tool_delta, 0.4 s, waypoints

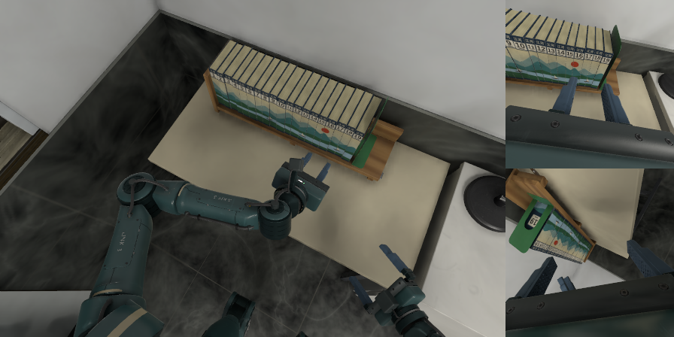R 236 783 53, -34 45 82, -51 64 -57, 110. L 110 660 279, 50 45 74, 83 0 -56, 39. Base. Camera 1695, -6 92 38, 100 7 0

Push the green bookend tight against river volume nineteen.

R496505501498495503500 L516407394491492505500 B501501501
